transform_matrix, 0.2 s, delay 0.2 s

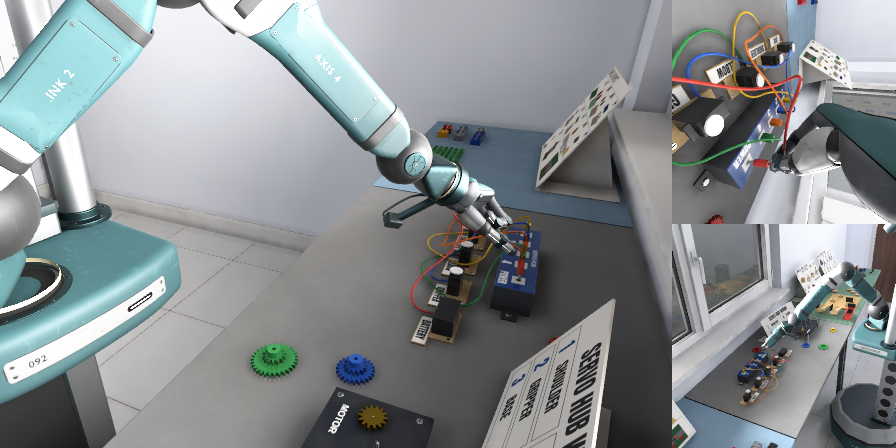R 527 497 99, 72 3 -70, -3 100 1, 0, tips 13 41 126, 17 49 125, 6 45 62. Base. Camera 636 -205 452, -46 77 -44, 86 52 1
matrix: -0.696 -0.031 0.717 0.527 -0.012 0.999 0.031 0.497 -0.718 0.013 -0.696 0.099; gripper: 0.000; thumb: 0.013 0.041 0.126; index: 0.017 0.049 0.125; middle: 0.006 0.045 0.062
base: 0.000 0.000 0.000

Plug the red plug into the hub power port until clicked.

matrix: -0.696 -0.029 0.718 0.527 -0.012 0.999 0.029 0.496 -0.718 0.012 -0.696 0.095; thumb: 0.017 0.060 0.119; index: 0.020 0.035 0.119
